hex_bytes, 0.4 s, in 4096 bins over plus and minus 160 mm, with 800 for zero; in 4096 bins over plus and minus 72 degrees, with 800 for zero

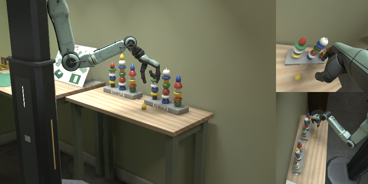R 74 547 2083, 0 100 -1, 99 0 14, 33, tips 19 20 148, 20 92 150, 8 52 89, -13 48 80. Camera 738, 0 28 96, 100 0 0

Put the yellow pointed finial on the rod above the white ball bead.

8CD66CA8B7FB801634B77800800800800800800800800800800800800
